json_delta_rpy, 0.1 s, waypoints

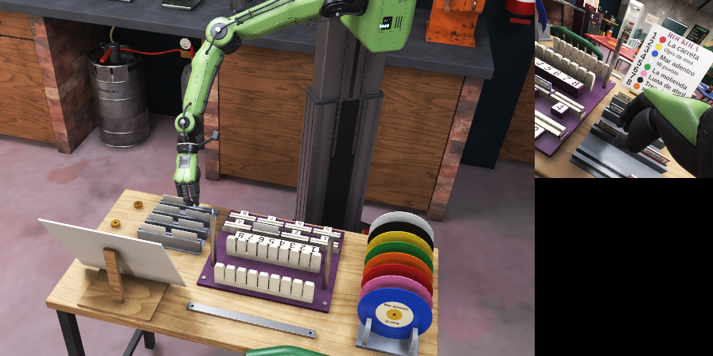R 250 -623 862, 16 12 -98, 89 -45 9, 13, tips 15 33 124, 24 61 126, 6 61 125, -10 40 66. Base. Camera 1568 -836 1956, -76 25 -60, 28 96 4

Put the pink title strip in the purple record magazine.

{"arm": {"position": {"x": -66.2, "y": -50.7, "z": -3.3}, "rotation": {"roll": -0.1, "pitch": -3.4, "yaw": -1.7}, "thumb": {"thumb_x": 0.0, "thumb_y": -0.9, "thumb_z": 0.0}, "index": {"index_x": 0.0, "index_y": 0.1, "index_z": 0.0}, "middle": {"middle_x": 0.0, "middle_y": 0.1, "middle_z": 0.0}, "ring": {"ring_x": 0.0, "ring_y": 0.0, "ring_z": 0.1}}}
